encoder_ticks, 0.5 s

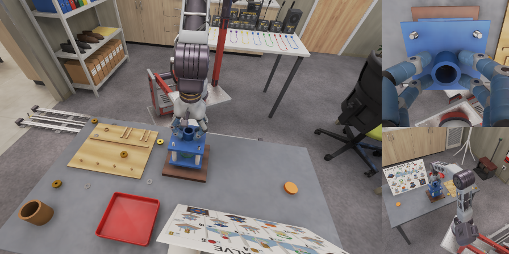R joints 29 11 109 0 61 95, 719 -225 981, -1 0 -100, -56 -83 0, 35, tips 18 -25 146, 18 25 146, -18 25 146, -18 -25 146. Torso joints 291. Base. Camera 1062 -397 1422, -60 31 -73, 43 90 4
2378,2168,3285,2048,2744,3129,35,18,-25,146,18,25,146,-18,25,146,-18,-25,146,291,0,0,2048

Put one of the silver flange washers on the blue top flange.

2399,2161,3212,2048,2824,3176,34,19,-25,147,18,26,146,-18,25,146,-18,-26,146,291,0,0,2048
